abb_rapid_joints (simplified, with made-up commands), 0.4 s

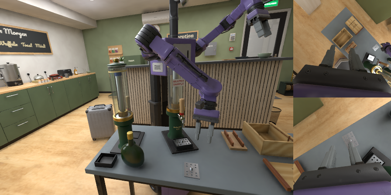R joints 106 43 37 98 53 73 111, 516 -354 162, 14 -39 -91, -94 -33 0, 36. L joints 138 36 68 95 86 90 13, 547 118 574, 41 -11 -90, -26 -97 0, 40. Torso joints 838. Base. Camera 762 -811 498, -77 57 -29, 61 79 -7
T_ROB_R: MoveAbsJ [106.1,43.5,37.4,97.9,53.4,72.7,110.8], v10, fine, tool0;
T_ROB_R: g_MoveTo 36.5;
T_ROB_L: MoveAbsJ [138.3,36.0,67.6,95.4,85.8,90.1,13.2], v10, fine, tool0;
T_ROB_L: g_MoveTo 39.6;
Set_torso [837.8];
Set_base [0.0,0.0,0.0];

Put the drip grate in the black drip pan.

T_ROB_R: MoveAbsJ [94.6,42.2,38.6,91.0,52.2,69.9,123.2], v200, fine, tool0;
